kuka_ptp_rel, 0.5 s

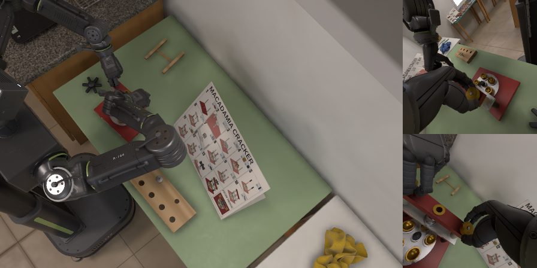R joints 111 29 -124 132 49 -69 112, 430 -62 165, 0 0 -100, 100 6 0, 25, tips 9 20 104, 21 56 105, 6 59 106, -9 36 47, -18 35 43. L joints 100 44 -114 110 124 -48 -59, 418 80 165, 0 0 -100, 28 96 0, 25, tips 12 -21 104, 20 -58 106, 5 -59 105, -8 -36 47, -18 -35 43. Torso joints 740. Base. Camera 155 -612 1550, 25 21 -94, 74 -67 4

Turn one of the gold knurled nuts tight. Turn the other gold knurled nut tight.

R: PTP_REL {A1 2.10, A2 9.34, A3 -4.26, A4 -5.10, A5 10.44, A6 31.60, A7 -51.45}
R: GRIP(33.4)
R: SET_thumb({thumb_x 2.1, thumb_y -5.1, thumb_z 0.4})
R: SET_index({index_x -0.3, index_y 6.2, index_z 0.2})
R: SET_middle({middle_x -0.1, middle_y 4.6, middle_z -0.2})
R: SET_ring({ring_x 0.3, ring_y -1.2, ring_z 4.3})
R: SET_little({little_x -0.1, little_y -1.1, little_z 3.6})
L: PTP_REL {A1 10.92, A2 0.44, A3 -12.95, A4 14.93, A5 -52.17, A6 13.47, A7 83.11}
L: GRIP(32.2)
L: SET_thumb({thumb_x -0.3, thumb_y 3.8, thumb_z 0.2})
L: SET_index({index_x 0.3, index_y -4.3, index_z 0.1})
L: SET_middle({middle_x 0.1, middle_y -3.7, middle_z 0.3})
L: SET_ring({ring_x 0.0, ring_y 0.1, ring_z 1.7})
L: SET_little({little_x -0.2, little_y 0.0, little_z 1.0})
